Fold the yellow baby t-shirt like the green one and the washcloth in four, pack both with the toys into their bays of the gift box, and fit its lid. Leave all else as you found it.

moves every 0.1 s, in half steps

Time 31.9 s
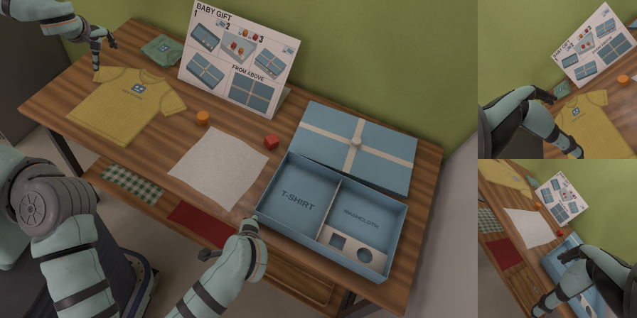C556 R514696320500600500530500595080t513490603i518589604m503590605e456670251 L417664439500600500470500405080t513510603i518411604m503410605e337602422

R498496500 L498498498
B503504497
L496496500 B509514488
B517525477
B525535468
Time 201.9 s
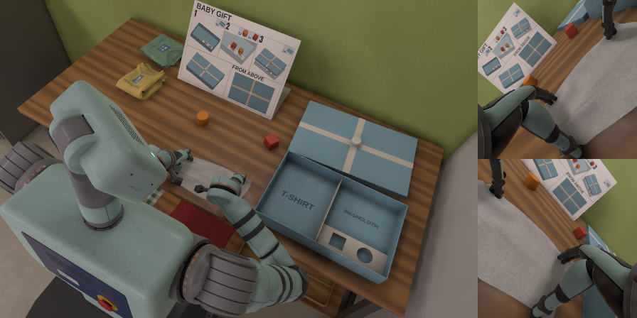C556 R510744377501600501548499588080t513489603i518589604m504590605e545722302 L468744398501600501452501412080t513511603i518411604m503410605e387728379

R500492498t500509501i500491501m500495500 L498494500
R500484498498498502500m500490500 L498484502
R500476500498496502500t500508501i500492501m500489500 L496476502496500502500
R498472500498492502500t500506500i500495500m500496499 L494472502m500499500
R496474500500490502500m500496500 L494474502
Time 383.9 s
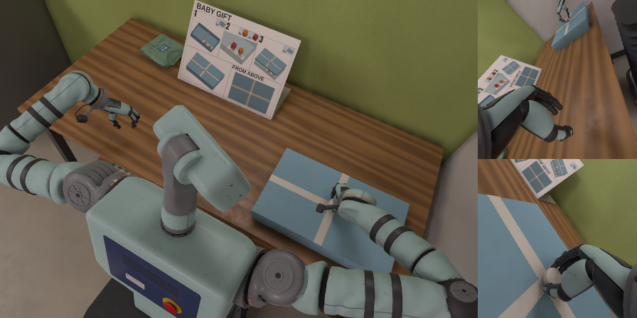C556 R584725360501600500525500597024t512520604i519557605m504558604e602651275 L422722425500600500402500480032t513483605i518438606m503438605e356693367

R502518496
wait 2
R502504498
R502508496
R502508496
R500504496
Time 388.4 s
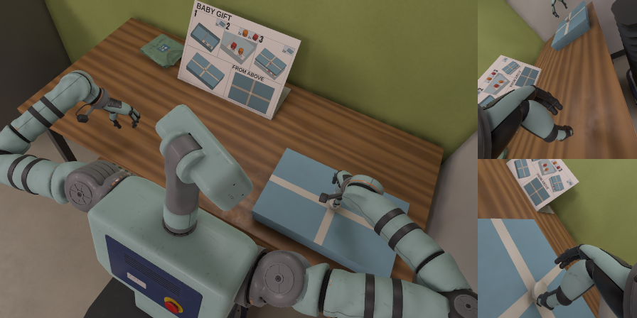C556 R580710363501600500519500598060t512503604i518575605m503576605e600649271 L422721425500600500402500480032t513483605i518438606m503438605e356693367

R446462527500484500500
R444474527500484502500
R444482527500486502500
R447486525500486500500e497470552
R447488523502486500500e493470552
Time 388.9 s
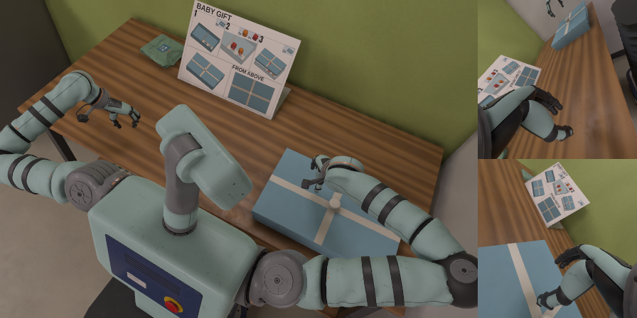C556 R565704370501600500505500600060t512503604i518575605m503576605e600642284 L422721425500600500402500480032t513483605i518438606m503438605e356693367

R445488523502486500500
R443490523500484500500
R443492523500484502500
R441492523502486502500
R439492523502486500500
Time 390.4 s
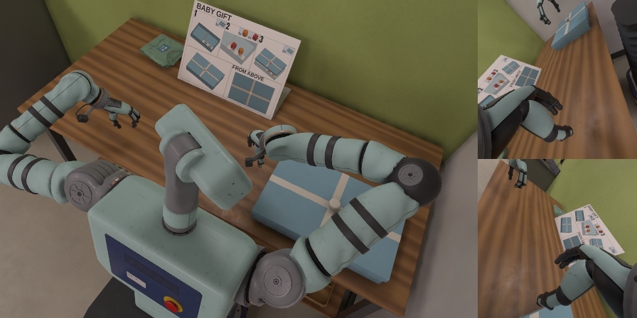C556 R524702387501600500472500596060t512503604i518575605m503576605e585629323 L422722425500600500402500480032t513483605i518438606m503438605e356693367

hold
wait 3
R502496496
hold
hold
hold
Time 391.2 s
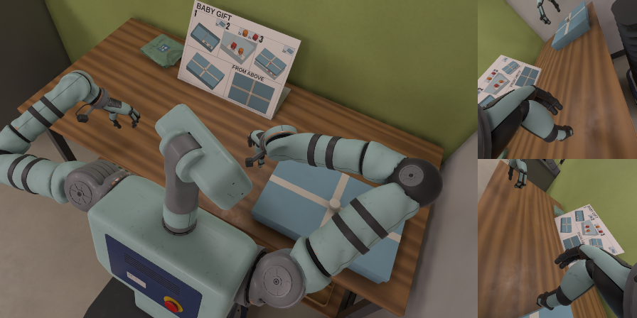C556 R524702387500600500472500596060t512503604i518575605m503576605e586629323 L422722425500600500402500480032t513483605i518438606m503438605e356694367

hold
hold
hold
hold
hold
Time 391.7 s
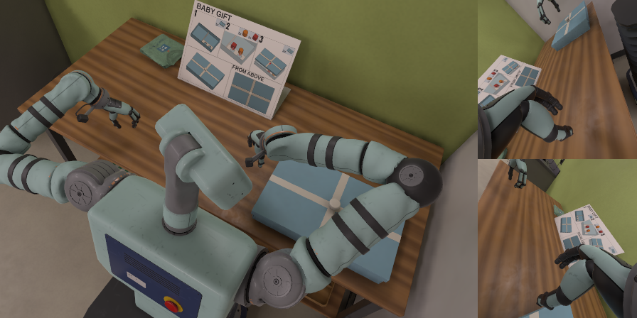C556 R524702387500600500472500596060t512503604i518575605m503576605e586629323 L422722425500600500402500480032t513483605i518438606m503438605e356694367

done
